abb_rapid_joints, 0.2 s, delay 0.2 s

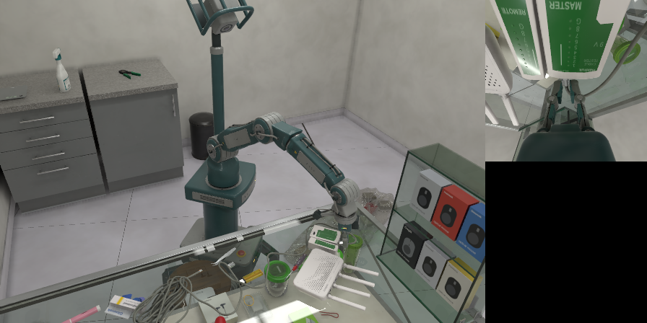R joints 32 48 60 5 64 -34, 598 -347 26, 15 0 -99, 0 100 0, 11. Base. Camera 587 -1352 937, -28 80 -53, 94 33 0
MoveAbsJ [32.4,48.1,60.5,5.3,64.0,-34.3], vmax, fine, tool0;
g_MoveTo 10.7;
Set_base [0.0,0.0,0.0];

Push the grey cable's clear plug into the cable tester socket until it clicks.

MoveAbsJ [31.6,51.3,54.7,1.9,70.8,-27.8], vmax, fine, tool0;
g_MoveTo 0.4;
Set_base [0.0,0.1,0.0];
